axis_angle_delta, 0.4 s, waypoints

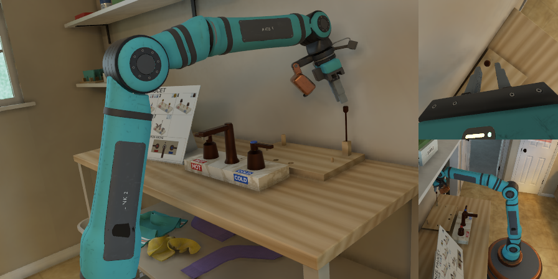R 831 -91 202, 27 -21 -94, -61 -79 0, 30. Base. Camera -113 -763 382, 54 81 -23, 81 -58 -11

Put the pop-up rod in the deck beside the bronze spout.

position: 1.1 -0.6 -3.3
base: 0.0 0.0 0.0
